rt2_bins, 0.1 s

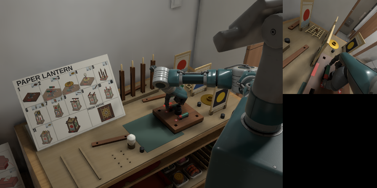R 459 -492 70, 12 -3 -99, -52 -85 -3, 35, tips 14 13 124, 15 81 125, 6 45 62, -10 43 56, -22 42 51. Base. Camera 28 486 881, 43 -69 -58, -85 -53 0

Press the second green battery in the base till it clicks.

0 128 128 128 128 128 128 158 128 128 128 128 128 128 128 127 131 128 127 129 128 128 129 128 128 128
